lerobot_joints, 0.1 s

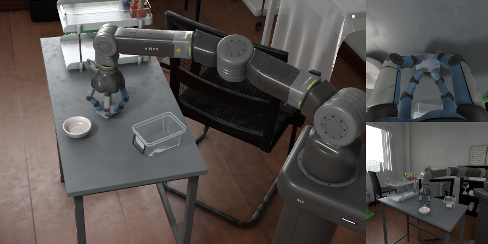R joints -76 -83 -110 35 110 -83 -12, 58 -686 19, -1 -3 -100, -52 86 -2, 32, tips 0 -25 145, 23 0 144, 0 23 144, -23 0 144. Camera 1128 57 1061, -70 -31 -64, -46 88 7
{"j1.pos": -75.9, "j2.pos": -82.8, "j3.pos": -110.3, "j4.pos": 35.4, "j5.pos": 109.9, "j6.pos": -83.1, "j7.pos": -12.0, "grip.pos": 22, "thumb_x.pos": 0.0, "thumb_y.pos": -25.1, "thumb_z.pos": 144.7, "index_x.pos": 22.8, "index_y.pos": 0.0, "index_z.pos": 143.9, "middle_x.pos": -0.1, "middle_y.pos": 23.3, "middle_z.pos": 144.1, "ring_x.pos": -22.8, "ring_y.pos": 0.1, "ring_z.pos": 144.3}

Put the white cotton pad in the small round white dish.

{"j1.pos": -75.1, "j2.pos": -82.9, "j3.pos": -110.1, "j4.pos": 37.3, "j5.pos": 110.1, "j6.pos": -83.8, "j7.pos": -11.0, "grip.pos": 29, "thumb_x.pos": 0.0, "thumb_y.pos": -30.0, "thumb_z.pos": 146.3, "index_x.pos": 29.7, "index_y.pos": 0.0, "index_z.pos": 146.3, "middle_x.pos": -0.1, "middle_y.pos": 29.6, "middle_z.pos": 146.4, "ring_x.pos": -29.1, "ring_y.pos": 0.1, "ring_z.pos": 146.6}
